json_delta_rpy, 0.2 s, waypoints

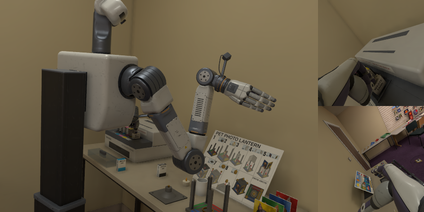R 366 -524 523, 66 -66 -36, -71 -71 0, 96, tips 15 -12 123, 21 106 124, 4 106 125, -13 107 122, -28 104 102. L 676 369 169, 28 17 -95, -69 -65 -32, 0, tips 21 -44 81, 17 -49 125, 6 -43 74, -10 -40 66, -22 -39 60. Base. Camera -703 -888 632, 78 61 -15, 63 -78 7

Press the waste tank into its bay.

{"right": {"position": {"x": 2.0, "y": 1.1, "z": 0.6}, "rotation": {"roll": -0.1, "pitch": 0.1, "yaw": 0.0}}, "left": {"position": {"x": 5.4, "y": 12.3, "z": 32.9}, "rotation": {"roll": -0.3, "pitch": 0.6, "yaw": 0.0}, "thumb": {"thumb_x": -0.1, "thumb_y": 0.1, "thumb_z": 0.1}, "index": {"index_x": 0.7, "index_y": 6.5, "index_z": -2.3}, "middle": {"middle_x": 0.0, "middle_y": 0.0, "middle_z": -0.1}, "ring": {"ring_x": 0.0, "ring_y": 0.0, "ring_z": -0.1}, "little": {"little_x": 0.4, "little_y": -0.1, "little_z": 0.1}}, "base": {"forward": 0.0, "left": 0.1, "turn_left": 0.0}}
